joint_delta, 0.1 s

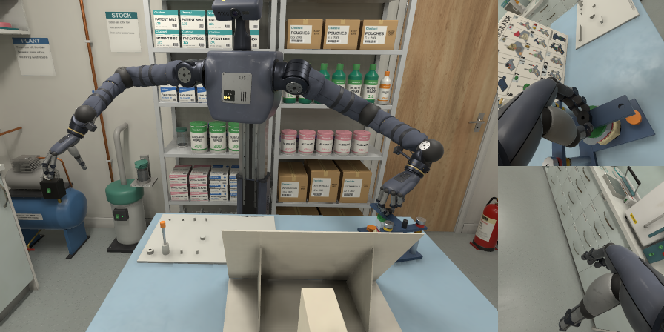R joints -4 86 -17 101 -131 43 -123, 474 -542 185, 0 0 -100, 91 -42 0, 96, tips 15 -12 123, 21 106 124, 4 106 125, -13 107 122, -28 104 102. L joints -42 55 43 81 103 -79 -89, 266 590 134, 0 0 -100, -63 77 0, 16, tips 17 -30 124, 25 -61 125, 6 -61 125, -10 -43 56, -22 -42 51. Torso joints 920. Base. Camera 1217 436 615, -88 -30 -37, -33 94 1

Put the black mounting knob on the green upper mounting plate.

R504493500499496505496500t500500500 L584592360406533390269485t499481494i498510496m500508497r500500500l501501501 T502 B500500500
